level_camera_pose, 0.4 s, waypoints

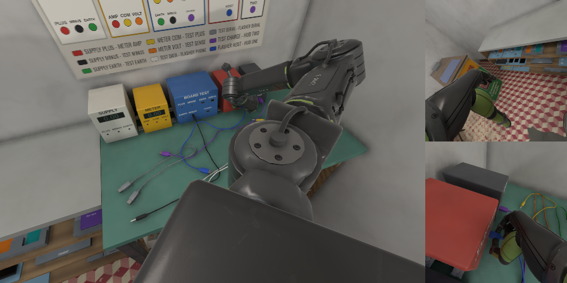R 119 549 662, -20 90 38, 94 6 34, 4, tips 17 33 106, 18 60 108, 6 46 62, -10 44 55, -22 42 50. L -415 316 -255, 0 100 0, 92 0 -39, 96, tips 15 12 123, 21 -106 124, 4 -106 125, -13 -107 122, -28 -104 102. Base. Head -67 50. Camera 575, 0 76 65, 100 0 0
R530637415480590538594506534004t500500500i500500500m500500500r500500500l500500500 L396579186500600500592500461096t500500500i500500500m500500500r500500500l500500500 B500500500 E500500

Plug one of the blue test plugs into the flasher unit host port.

R530637416481590538594505535014t500493501i499508500m500498506r500498506l501498505 B500500501
